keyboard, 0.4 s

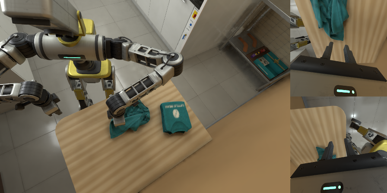R -351 716 228, 0 100 1, -63 0 77, 35. L -45 714 191, 0 100 0, 24 0 -97, 35. Base. Camera 1768, 11 91 41, 99 -12 0

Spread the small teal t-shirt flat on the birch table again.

B 20 2 12.2
